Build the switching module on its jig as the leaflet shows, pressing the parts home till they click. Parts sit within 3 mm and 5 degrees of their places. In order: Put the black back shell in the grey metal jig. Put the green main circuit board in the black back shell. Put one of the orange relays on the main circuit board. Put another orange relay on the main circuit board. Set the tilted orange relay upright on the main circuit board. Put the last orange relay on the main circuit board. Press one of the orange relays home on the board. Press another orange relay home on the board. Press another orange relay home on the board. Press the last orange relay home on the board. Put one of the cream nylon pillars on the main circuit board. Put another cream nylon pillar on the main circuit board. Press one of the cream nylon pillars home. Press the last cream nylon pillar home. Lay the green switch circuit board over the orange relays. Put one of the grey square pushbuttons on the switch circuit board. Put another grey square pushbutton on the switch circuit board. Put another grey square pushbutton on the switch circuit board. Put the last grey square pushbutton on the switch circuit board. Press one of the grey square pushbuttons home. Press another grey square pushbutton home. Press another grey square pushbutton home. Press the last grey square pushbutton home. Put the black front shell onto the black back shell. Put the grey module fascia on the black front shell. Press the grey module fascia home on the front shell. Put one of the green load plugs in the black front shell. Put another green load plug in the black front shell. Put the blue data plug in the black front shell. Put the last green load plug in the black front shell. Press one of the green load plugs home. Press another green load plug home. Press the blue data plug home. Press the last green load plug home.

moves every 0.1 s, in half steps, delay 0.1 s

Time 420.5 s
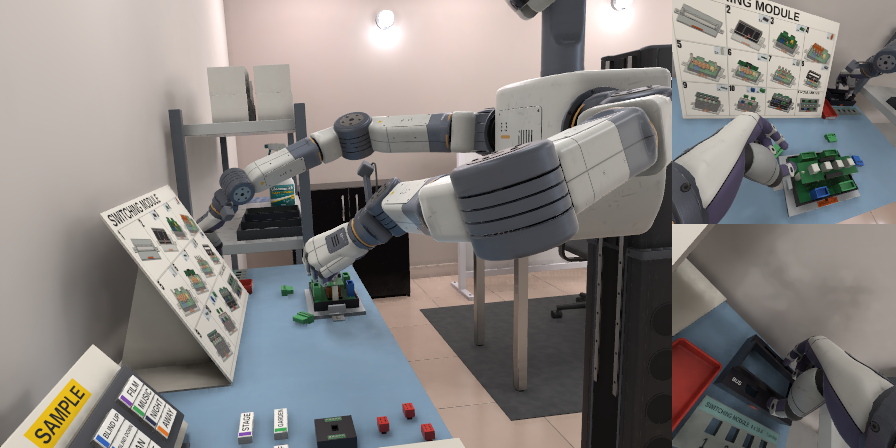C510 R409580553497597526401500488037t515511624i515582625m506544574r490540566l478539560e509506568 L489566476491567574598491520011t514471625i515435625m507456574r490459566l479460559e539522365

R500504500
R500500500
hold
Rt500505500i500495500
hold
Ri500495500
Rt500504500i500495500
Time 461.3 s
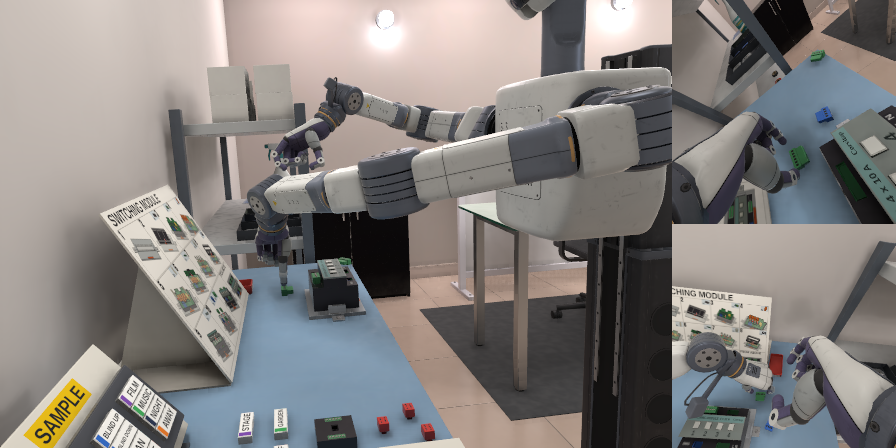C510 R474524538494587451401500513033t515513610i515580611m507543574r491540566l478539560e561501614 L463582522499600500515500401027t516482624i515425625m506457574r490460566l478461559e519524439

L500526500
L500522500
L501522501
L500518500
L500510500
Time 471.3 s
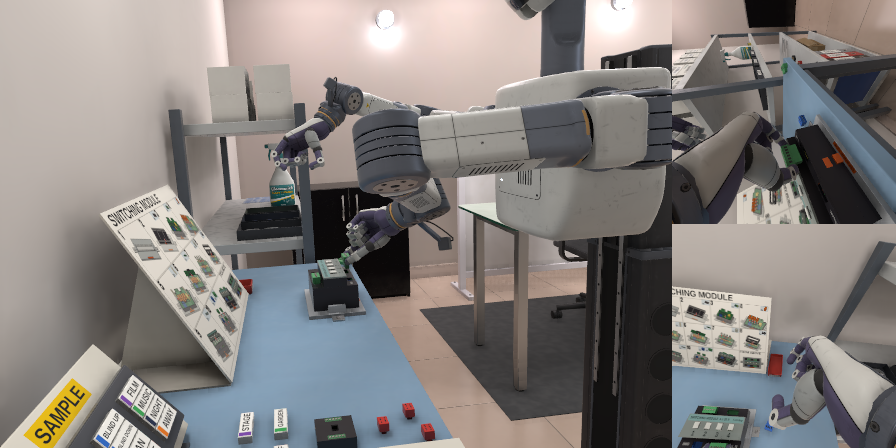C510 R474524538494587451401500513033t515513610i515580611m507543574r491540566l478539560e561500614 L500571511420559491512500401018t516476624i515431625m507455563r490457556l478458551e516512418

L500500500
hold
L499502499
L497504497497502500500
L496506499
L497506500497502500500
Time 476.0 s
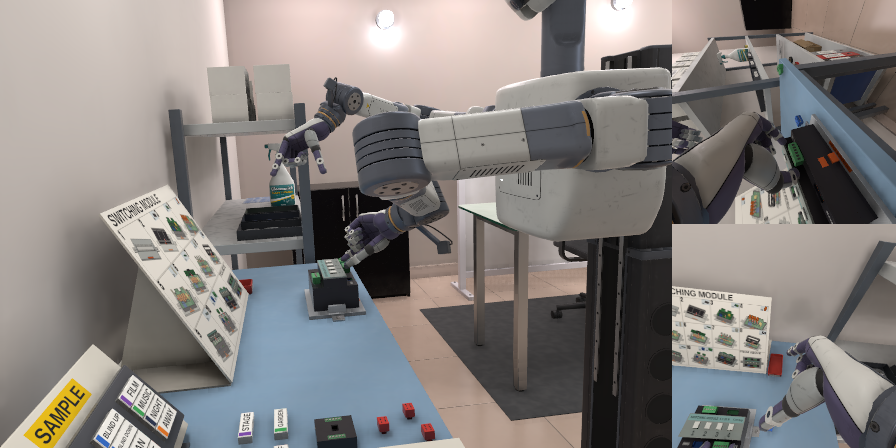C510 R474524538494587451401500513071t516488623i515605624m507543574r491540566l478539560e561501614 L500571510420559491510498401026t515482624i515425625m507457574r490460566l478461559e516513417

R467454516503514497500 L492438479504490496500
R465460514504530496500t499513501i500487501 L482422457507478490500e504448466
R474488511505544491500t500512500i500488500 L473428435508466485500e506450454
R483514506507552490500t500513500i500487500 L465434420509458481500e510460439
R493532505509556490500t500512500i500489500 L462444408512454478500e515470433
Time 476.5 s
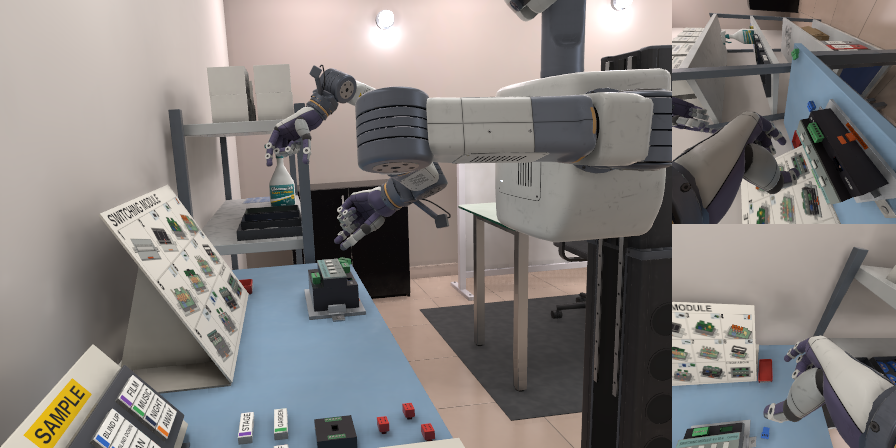C510 R468518541488588455405503532049t515503625i515589626m507543574r491540566l478539560e555495612 L497558502426564482525501403026t515482624i515425625m507457574r490460566l478461559e517504410

R500550500509558490500t500511500i500488500 L460454401513450477500
R504554498508558491500t500510500i500493500 L457460399513450477500
R510564495507556490500t500509500i500495500e449476467 L455474400513450477500
R514570494508556488500t500502499i500495499e443478462 L459490406512452478500
R515578492508556488500t501517496i502478495m500500498r500501498l501500498e437482454 L467514424510462482500
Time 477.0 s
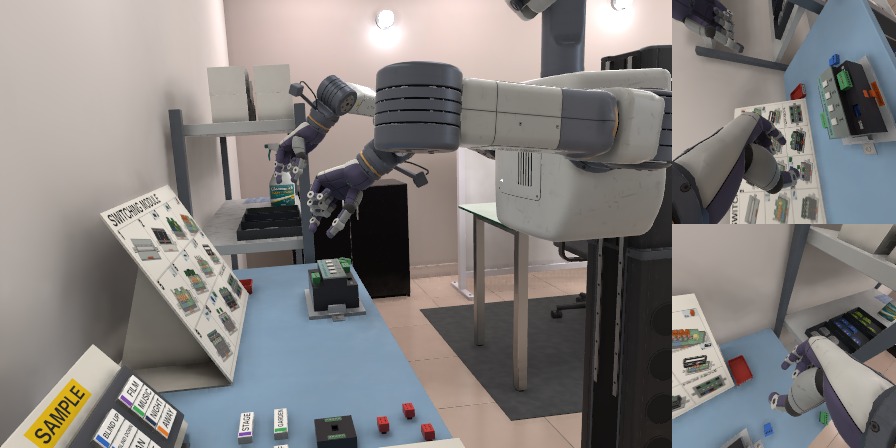C510 R468532542476593473438507578023t515521625i515573625m507543574r491540566l478539560e541488603 L487547473456582463567502426026t515482624i515425625m507457574r490460566l478461559e523499388

R519584491508556488500t501506499i501493499m500501500r499500500l501500500 L475534445506472487500
R524592489508556488500t502523494i503480494m500500498r500500498l500500498 L486528471504484493500
R528596487507554490500t500493502i499511503m500500502r500500501l500500501
R532600486507550490500t499491502r500500501
R533602484507546493500 L501500501
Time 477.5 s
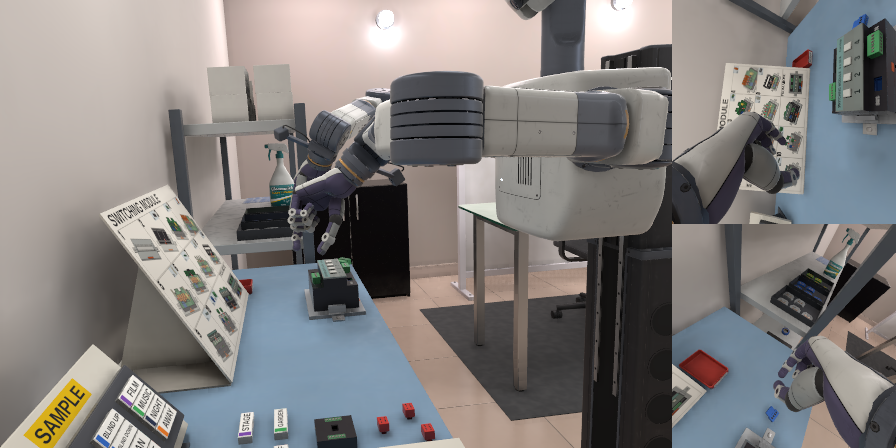C510 R474555540476597492483504598004t516533622i516560624m507543573r490540565l479539559e524491589 L483552463470587461579500439026t515482624i515425625m507457574r490460566l478461559e525503384

R536598484505536494500
R537590483503528494500e464540462
R536578484501518496500e475534472
R532564486501510499500e480530477
R521538492
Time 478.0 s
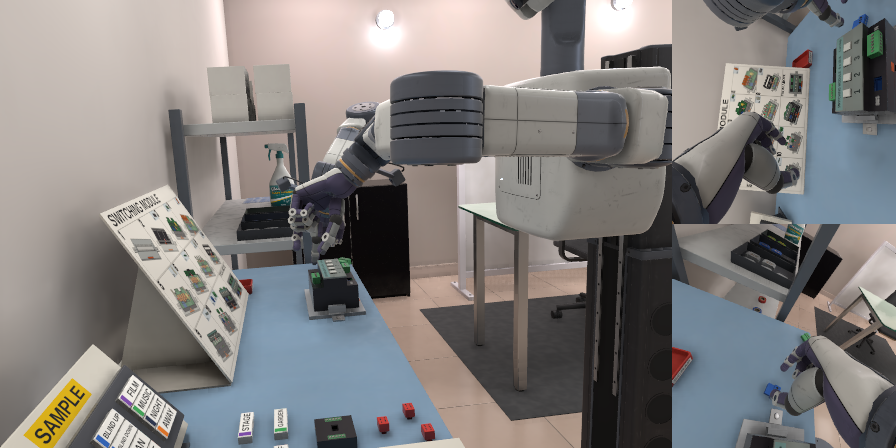C510 R483579536479598502509500600019t515523624i515570626m507543575r490540566l479539560e516501579 L484552463470587460579500439026t515482624i515425625m507457574r490460566l478461559e525503384

hold
R500500500499500499500
hold
R500500500
R500510500
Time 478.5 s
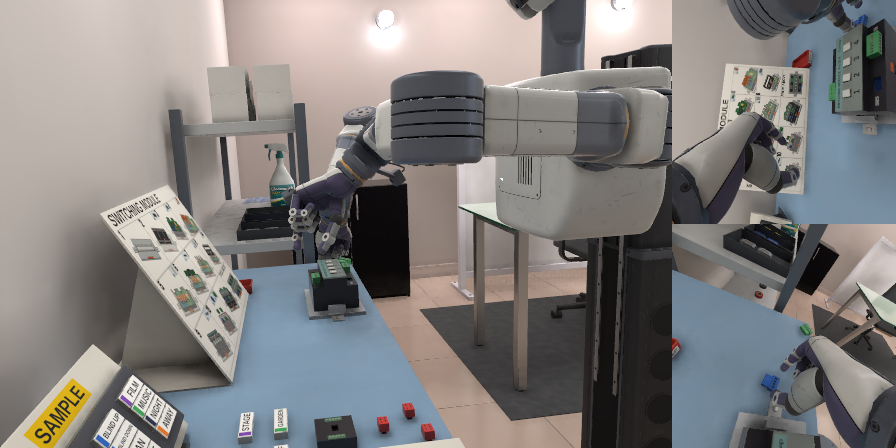C510 R485582535480598501510501599019t515523624i515570626m507543575r490540566l479539560e515502579 L484552463470587460579500439026t515482624i515425625m507457574r490460566l478461559e525503384

R500520500503502500500
R500524500
R500524500 L500500500
R500520500
R500518500
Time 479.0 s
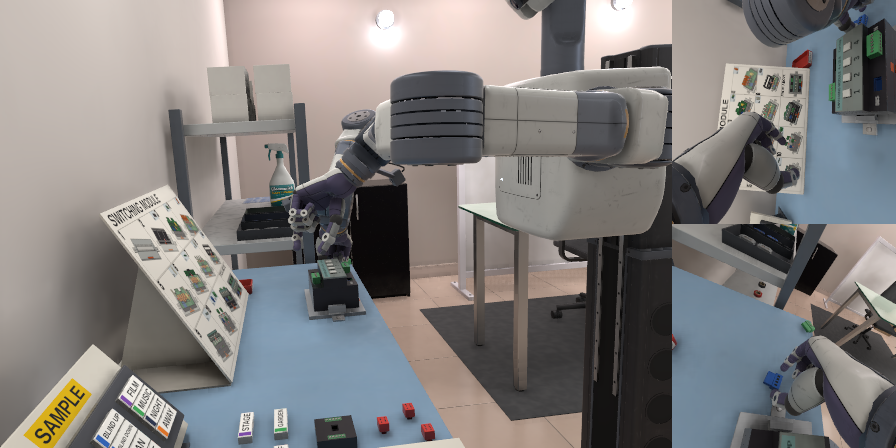C510 R485587535480598503511499599019t515523624i515570626m507543575r490540566l479539560e514505577 L484552463470587460579500439026t515482624i515425625m507457574r490460566l478461559e525503384

hold
hold
hold
Rt500504501i500494500
hold
Rt500504500i500493499
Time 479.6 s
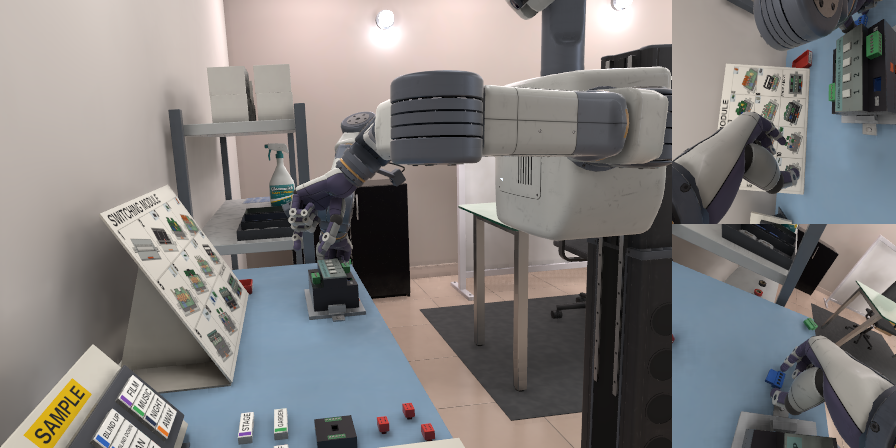C510 R485588535480598503511500599015t515525625i515568626m507543575r490540566l479539560e514506577 L484552463470587460579500439026t515482624i515425625m507457574r490460566l478461559e525503384

Rt500506500i501493500
Rt500502499i500498499
Rt500508498i501492498m500500499r500500499l500500499
Rt501514495i502486495m500500497r500500497l500500497
Rt502519494i503483494
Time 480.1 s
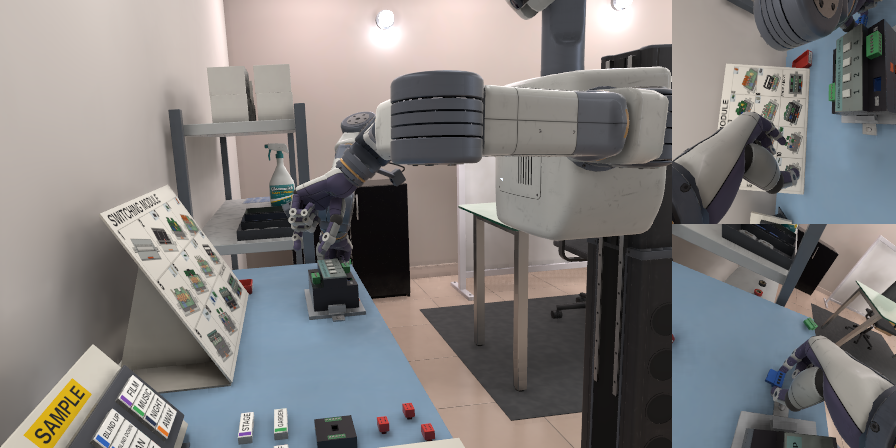C510 R485588535480598503511499599011t515528625i515564626m507543574r490540566l479539559e514506577 L484552463470587461579500439026t515482624i515425625m507457574r490460566l478461559e525503384

R496488502497500500500t502517495m500500497r500500497l501500497
R486464504494500497500i502483494m500500497r500500497l501501498
R476446503484500491500t501517495m500500497l501501498
R470438503469502483500m500500497r500500497l500500498
R472440499455504478500m500500497l500500498
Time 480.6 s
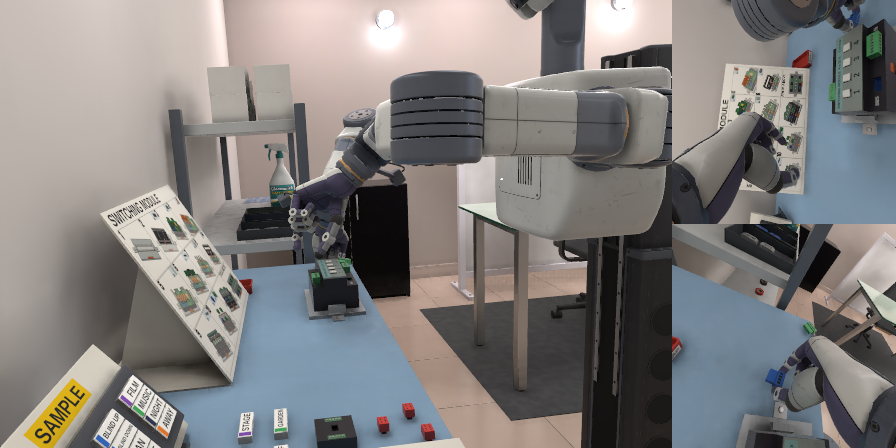C510 R482581535484599495512507599009t515529624i515563625m507544569r490540561l479540555e518501583 L484552463470587461579500439026t515482624i515425625m507457574r490460566l478461559e525503384

R478448494446506476500t502517495m500500497r500501497l500500498
R485460492445508474500
R490468491446510476500m500500497r500501498l500501498
R494474489446514476500
R496478486448516474500m500501498r500501499
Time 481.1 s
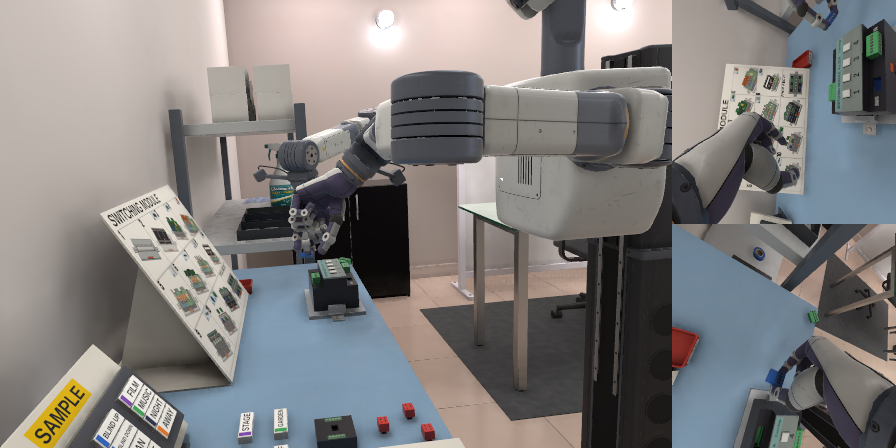C510 R478569532504587451525547585009t515529624i515563625m507544565r490541557l478541552e526502593 L484552463470587461579500439026t515482624i515425625m507457574r490460566l478461559e525503384

R499480486448520474500
R501482484449522476500e522516520
R503484484451526477500m500501499r499501499l500501499
R506486481451528477500
R509490481452530475500
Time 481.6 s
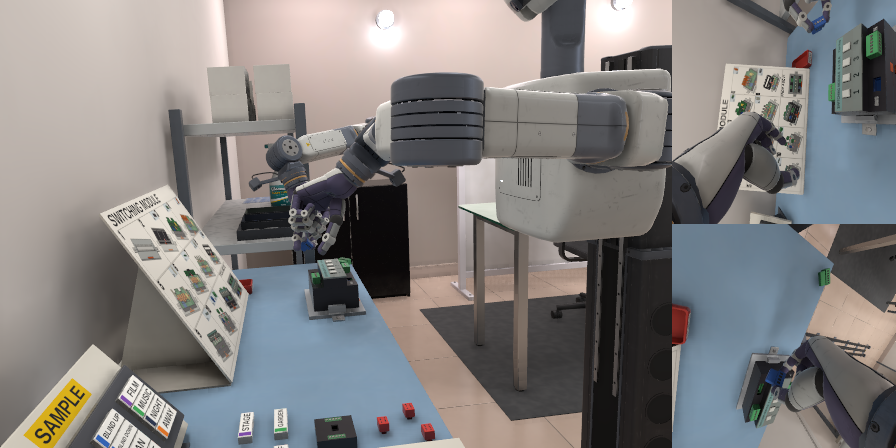C510 R479563526507555417552569550010t515529624i515563625m507545563r490542556l478542551e532508598 L484552463470587461579500439026t515482624i515425625m507457574r490460566l478461559e525503384

R512490481455532475500
R512490481456534477500
R515492478458536475500
R516494477459538477500
R519494474461542475500
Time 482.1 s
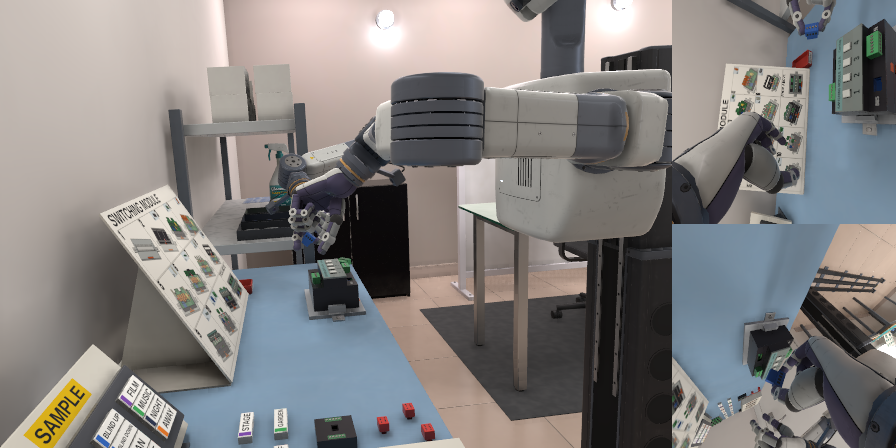C510 R481559521489522403574567507010t515529624i515563625m507545563r490542556l478542551e538513603 L484552463470587461579500439026t515482624i515425625m507457574r490460566l478461559e525503384

R519494474465544476500
R520496472468544476500e548506525
R521498471469546475500
R523498469471548476500
R525498466473550476500
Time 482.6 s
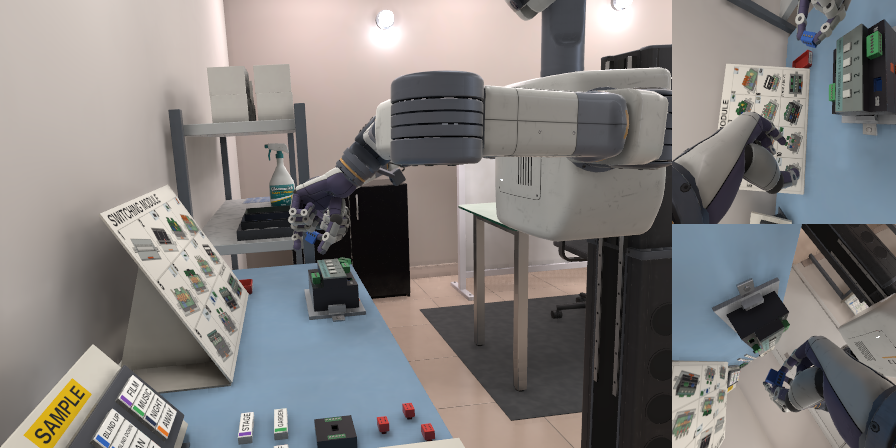C510 R484557514454499411580543458010t515529624i515563625m507545563r490542556l478542551e550517610 L484551463470587461579500439026t515482624i515425625m507457574r490460566l478461559e525503384

R527498465476550476500
R527500468480546477500
R524502471486542479500
R520502475491534483500
R517504481492526485500
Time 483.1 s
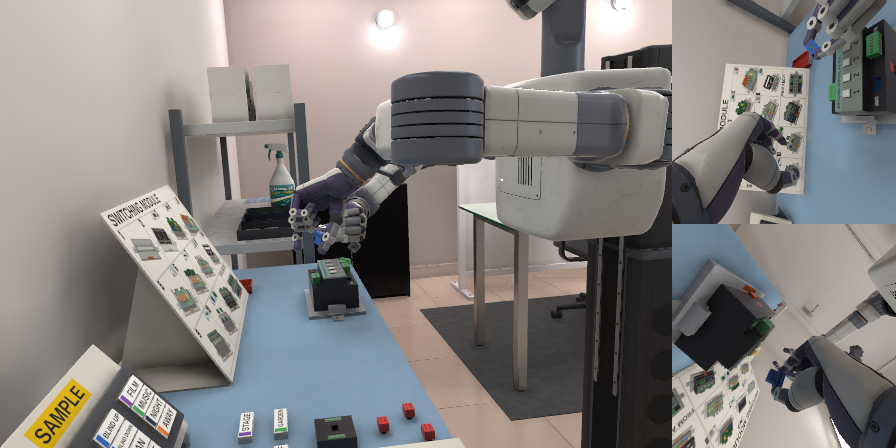C510 R489556506418499442557515419010t515529624i515563625m507545563r490542556l478542551e560520614 L484552463470587461579500439026t515482624i515425625m507457574r490460566l478461559e525503384

R513504485494520489500
R509502487495518493500
R508502488497514494500
R508504491498512493500
R507502493497510494500e508522497
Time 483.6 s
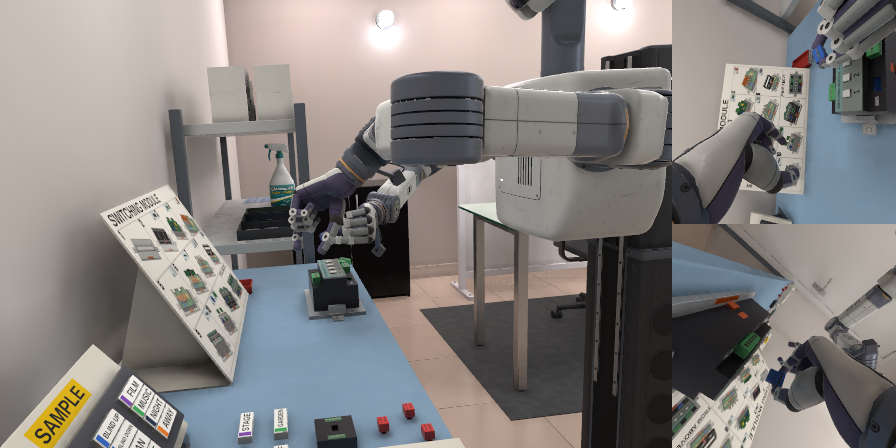C510 R492557503410505457544507410010t515529624i515563625m507545563r490542556l478542551e563526613 L484552463470587461579500439026t515482624i515425625m507457574r490460566l478461559e525503384

R507502493498510496500
R508500491498510496500
R509504490497510494500e501518496
R509504490497514494500e491510495
R513508485498518490500
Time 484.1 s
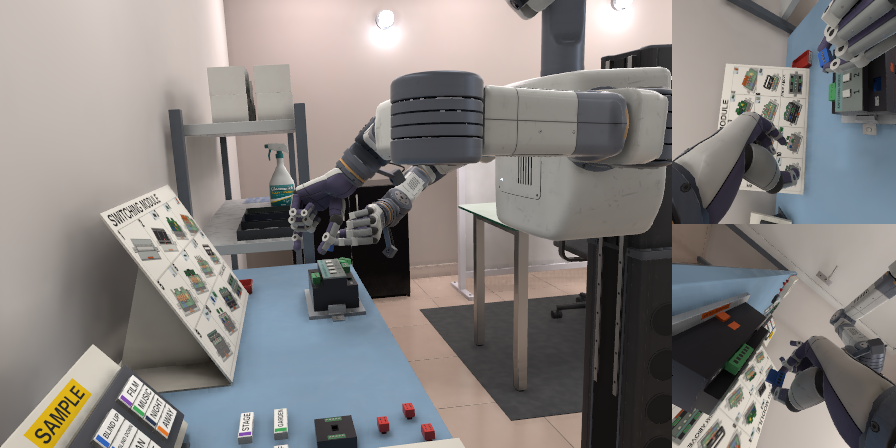C510 R494558501407508465535503407010t515529624i515563625m507545563r490542556l478542551e564531612 L484552463470587461579500439026t515482624i515425625m507457574r490460566l478461559e525503384

R520516481499522489500
R530530473499528486500e456530477
R535544473501528484500e455540472
R533552481501518490500e472540472
R524546489500508494500
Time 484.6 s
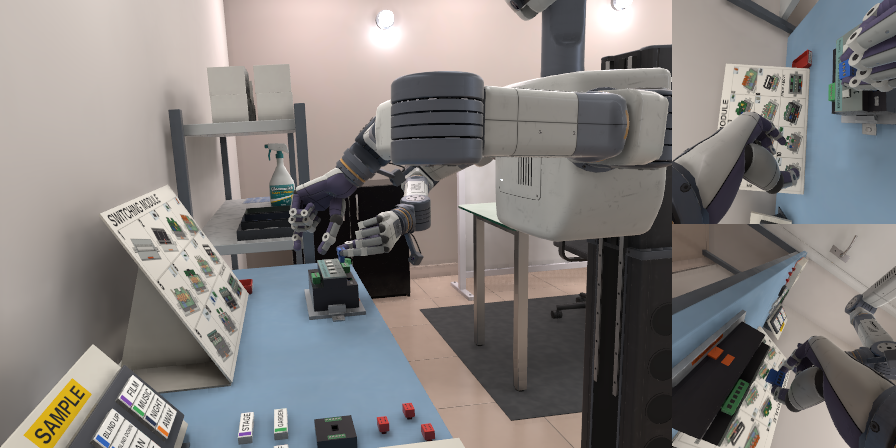C510 R501566497403519485515500401010t515529624i515563625m507545563r490542556l478542551e555538607 L484552463470587460579500439026t515482624i515425625m507457574r490460566l478461559e525503384

R513524495
hold
R500500500
hold
R497502500
R496502499501500499500
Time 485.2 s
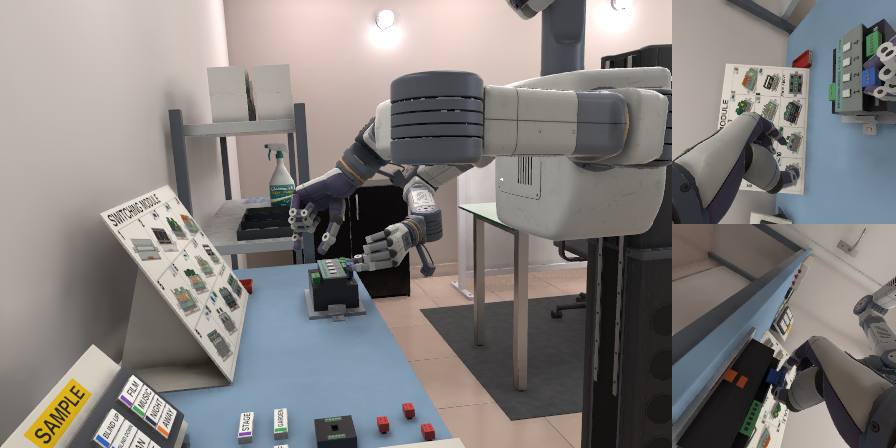C510 R503570496403520487513500401010t515529624i515563625m507545563r490542556l478542551e555541606 L484552463470587461579500439026t515482624i515425625m507457574r490460566l478461559e525503384

R494504497e487496496
R497504497500500497500e486492498
R499504499e491496498
R500504500e497500497
R501506501
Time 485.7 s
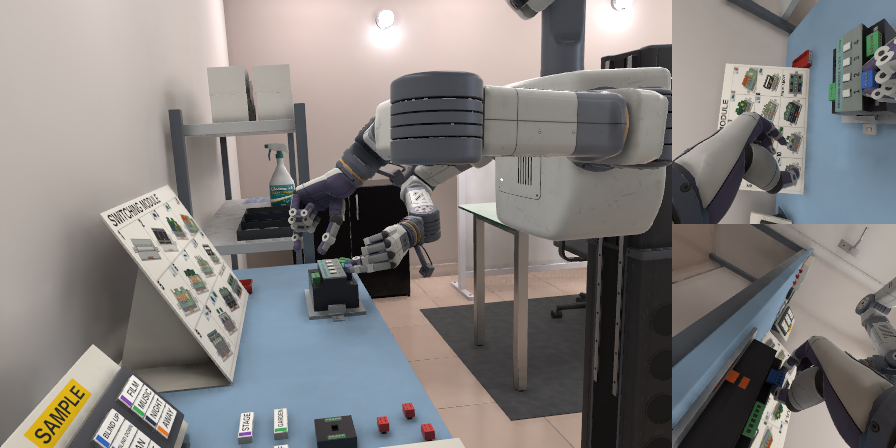C510 R502572495403522487513500401010t515529624i515563625m507545563r490542556l478542551e553540605 L484552463470587460579500439026t515482624i515425625m507457574r490460566l478461559e525503384

R501504501
R500506500
R500506500
R500504500
R500502500
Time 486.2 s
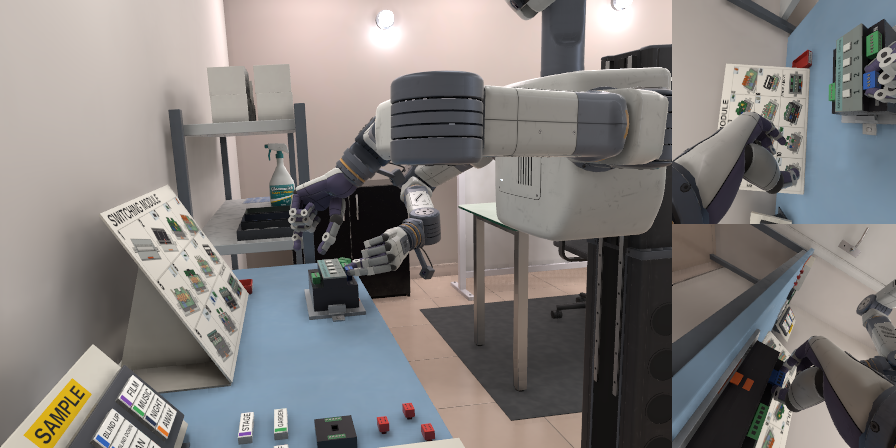C510 R502573495403522487513500401010t515529624i515563625m507545563r490542556l478542551e553540605 L484552463470587461579500439026t515482624i515425625m507457574r490460566l478461559e525503384

hold
hold
R500502500
R500506500
R500508500
R500506500
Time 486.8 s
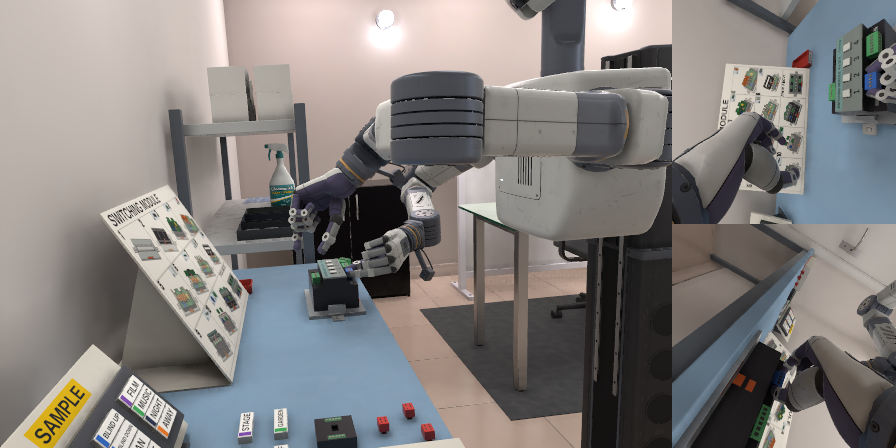C510 R502574495403522487513500401010t515529624i515563625m507545563r490542556l478542551e553541605 L484552463470587460579500439026t515482624i515425625m507457574r490460566l478461559e525503384

hold
hold
hold
Rt500509498i501491498
Rt500501500i500499500
Rt500498500i500502500
